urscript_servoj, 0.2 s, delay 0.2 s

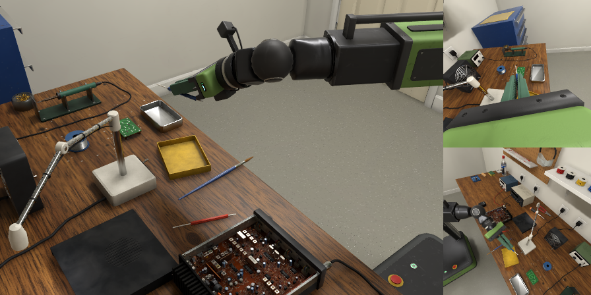R joints -60 88 -50 -50 -118, 564 595 201, 83 26 -49, 30 -95 0, 6. Torso joints 627. Camera -164 1019 669, 64 -47 -60, -59 -80 0
servoj([-1.0529, 0.088, -0.8771, -0.8798, -2.0599])
rq_move(240)
set_torso([0.627])

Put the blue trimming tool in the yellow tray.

servoj([-1.0516, 0.088, -0.8740, -0.8794, -2.0623])
rq_move(255)
set_torso([0.579])
